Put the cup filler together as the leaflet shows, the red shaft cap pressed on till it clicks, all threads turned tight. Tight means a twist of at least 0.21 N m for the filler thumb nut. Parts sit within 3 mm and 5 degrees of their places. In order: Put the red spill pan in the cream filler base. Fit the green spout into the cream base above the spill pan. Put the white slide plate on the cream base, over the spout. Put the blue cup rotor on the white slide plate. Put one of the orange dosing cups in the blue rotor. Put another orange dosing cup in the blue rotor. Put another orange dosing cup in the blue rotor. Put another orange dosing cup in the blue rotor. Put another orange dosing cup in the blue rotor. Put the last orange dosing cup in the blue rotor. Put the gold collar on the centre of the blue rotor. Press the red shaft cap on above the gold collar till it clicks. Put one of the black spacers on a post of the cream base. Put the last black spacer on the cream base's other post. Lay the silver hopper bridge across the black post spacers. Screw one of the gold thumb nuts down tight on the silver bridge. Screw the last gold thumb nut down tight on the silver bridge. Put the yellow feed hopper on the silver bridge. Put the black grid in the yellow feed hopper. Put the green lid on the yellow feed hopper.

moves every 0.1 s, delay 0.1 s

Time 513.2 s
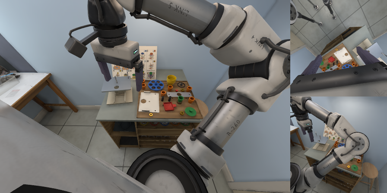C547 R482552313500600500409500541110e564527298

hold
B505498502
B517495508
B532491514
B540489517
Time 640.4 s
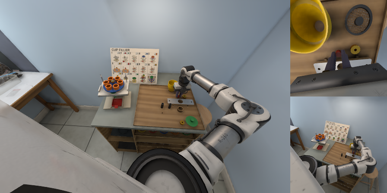C548 R564644378501600500600499506018e582572291

R466475499
R458474498500501500500
R454473498500502500500
R452474498e489488513
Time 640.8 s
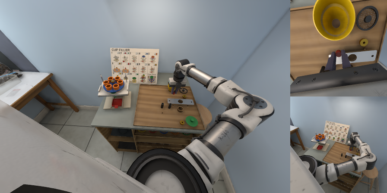C548 R546631378502600500600498504018e579565295

R450476499499501500500e487490515
R450476499500502500500
R449476499
R449477498500502501500
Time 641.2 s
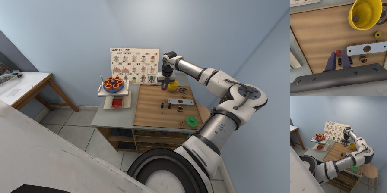C548 R525621377502600500600498502018e572559302

R449478498
R450478498500501500500
R449479499500501500500
R448479499500502500500
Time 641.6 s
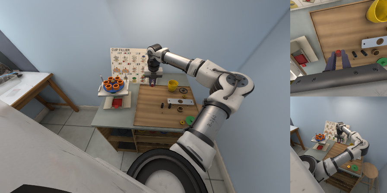C548 R503611377502600500600498500018e562554310

R449480499500502500500
R448480498
R448481499500501500500
R448482499500502500500
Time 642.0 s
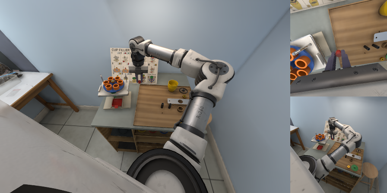C548 R483603377502600500600498498018e548549318

R448483499
R447484498500501501500
R450486498500502500500
R454489498
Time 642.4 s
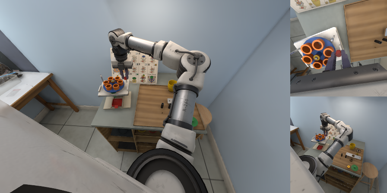C548 R458596376502600500600498495018e531545325

R461496498
R469502499500501501500
R482507500
R493509500
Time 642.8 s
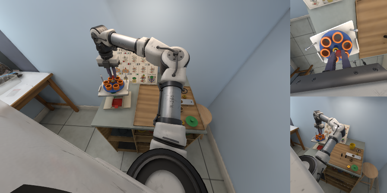C548 R446595375502600500600498493018e520546328

R499507500
hold
R501501500
hold
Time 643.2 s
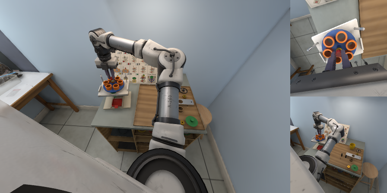C548 R445598375501600500600499493018e520546328

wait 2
R500501500
R500502499501500500500
R500504499
R500503499
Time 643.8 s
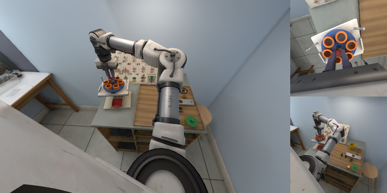C548 R445598375501600501600499493018e521547328

R500503500
R500504500
R500504500
R500503500
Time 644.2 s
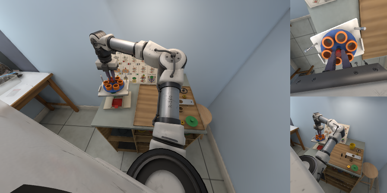C548 R445600375501600501600499493018e521547328

hold
R500501500
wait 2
R500503500
R500504500
R500507500
R500509500
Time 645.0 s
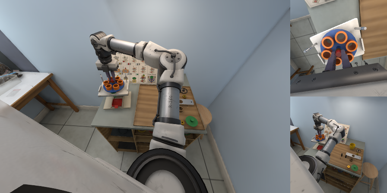C548 R445600375501600501600499493018e521547328

R500510500
R500511501
hold
R500512501
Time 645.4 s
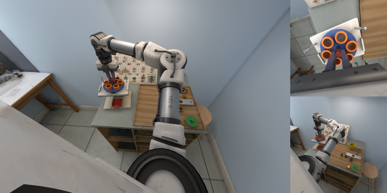C548 R445601375501600501600499493018e521548329

hold
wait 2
R500508501
R500506501
R500504501
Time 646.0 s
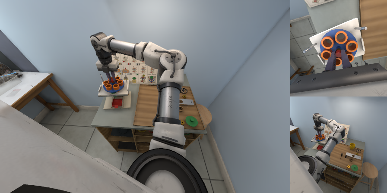C548 R445601375501600501600499493018e521548329

R499501501
R499500501
R500498500
hold
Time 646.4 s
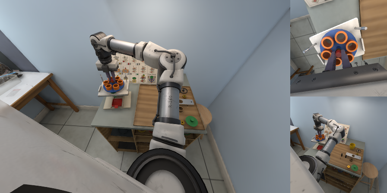C548 R445601375501600501600499493018e521547328

hold
hold
R500500500
hold
hold
hold
R500500500500500500510
R500500500500500500509
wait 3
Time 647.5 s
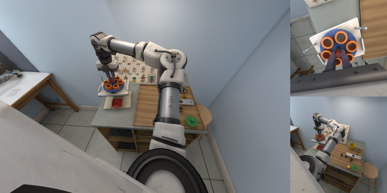C548 R445601375501600501600499493027e521548328

hold
R501496500
R502487499
R508483498
